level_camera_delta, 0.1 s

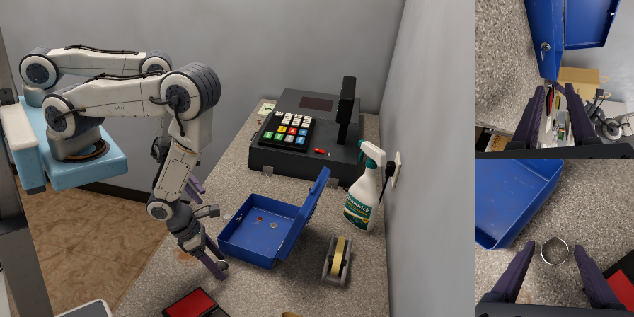R -13 737 741, 56 83 4, 8 0 -100, 60. L -88 693 986, 58 17 -80, 20 -98 -6, 30. Camera 1677, 2 49 87, 100 -4 0

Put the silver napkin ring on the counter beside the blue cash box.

R499465500499500510500 L500500500
